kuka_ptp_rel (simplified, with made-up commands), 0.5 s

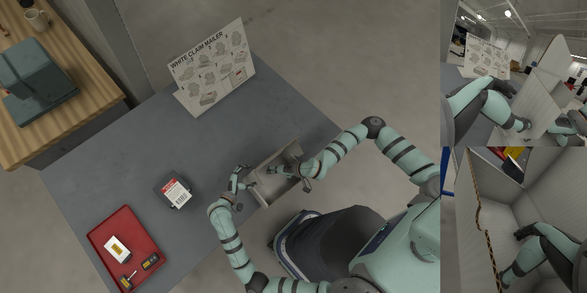R joints 82 37 -77 108 61 -78 89, 494 32 813, 3 1 -100, 86 52 3, 81, tips 12 -9 102, 18 89 104, 4 88 105. L joints 42 42 -7 86 132 -74 32, 562 165 947, -30 -90 -32, -93 36 -13, 56, tips 13 -5 105, 18 -73 106, 3 -73 105. Torso joints 175. Base. Camera 462 416 1887, 27 -24 -93, -65 -76 0

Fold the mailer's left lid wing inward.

R: PTP_REL {A1 0.01, A2 -0.04, A3 0.00, A4 -0.10, A5 0.02, A6 0.04, A7 -0.07}
R: GRIP(80.5)
R: SET_thumb({thumb_x 1.2, thumb_y -0.5, thumb_z -0.3})
R: SET_middle({middle_x -0.6, middle_y 2.0, middle_z -0.7})
L: PTP_REL {A1 1.06, A2 -2.34, A3 -2.60, A4 2.24, A5 -4.87, A6 4.09, A7 1.58}
L: GRIP(47.9)
L: SET_thumb({thumb_x -1.5, thumb_y -0.6, thumb_z -0.1})
L: SET_index({index_x -0.9, index_y 6.3, index_z 0.0})
L: SET_middle({middle_x 0.0, middle_y 6.0, middle_z 0.1})
